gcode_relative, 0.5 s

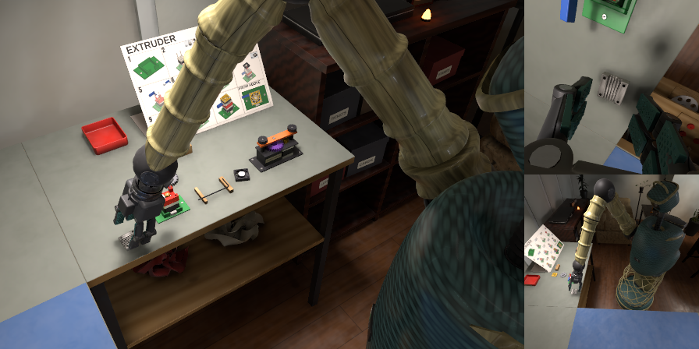R 741 -158 60, 36 3 -93, -76 59 -28, 60. Base. Camera 293 447 895, 17 -71 -68, -97 -26 2

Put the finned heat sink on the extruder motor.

G91 G1 X7.0 Y-0.6 Z-11.1 A-0.4 B8.0 C0.0 S59.9
